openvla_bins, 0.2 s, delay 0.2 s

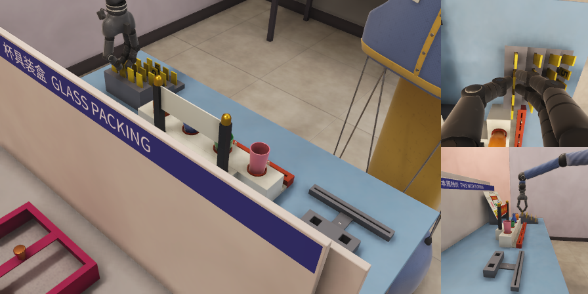R -316 -270 1527, -5 75 66, 65 -47 59, 1, tips 0 -13 177, 15 10 179, -15 11 179. Base. Camera 942, 6 -75 -65

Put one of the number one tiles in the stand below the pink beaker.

139 114 122 128 128 128 0 128 128 128 128 128 128 128 128 128 128 128 128
